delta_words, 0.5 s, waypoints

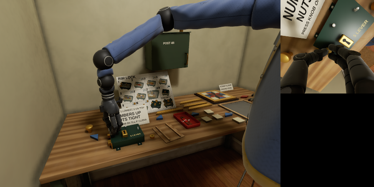R -167 416 625, -1 100 1, 71 1 -70, 0, tips 0 -9 172, 15 12 176, -15 14 176. Base. Camera 484, -2 34 94, 100 5 0

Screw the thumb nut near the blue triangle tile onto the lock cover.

R right 3 down 4 cw 56t500528483i500474486m500473486 B500499500
